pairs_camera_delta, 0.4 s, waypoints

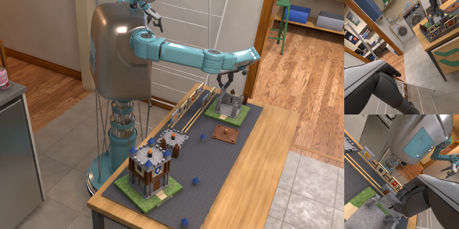R 269 -151 1811, -7 80 60, -91 -30 30, 3, tips 15 35 124, 24 54 125, 7 53 126. L -115 -539 2200, -8 82 57, -99 -10 2, 64, tips 15 8 124, 15 -100 126, 6 -43 74. Base. Camera 1059, 7 -82 -57

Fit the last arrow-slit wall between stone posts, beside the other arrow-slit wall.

R: position x=-2 y=+13 z=+10 rotation rx=-0.1 ry=+0.2 rz=+0.1 grip=-3 thumb thumb_x=+1 thumb_y=+10 thumb_z=-3 index index_x=-1 index_y=-4 index_z=-2 middle middle_x=-1 middle_y=-6 middle_z=-3 | L: grip=-1 thumb thumb_x=+0 thumb_y=-1 thumb_z=+0 index index_x=+0 index_y=-2 index_z=+0 middle middle_x=+0 middle_y=+0 middle_z=+0
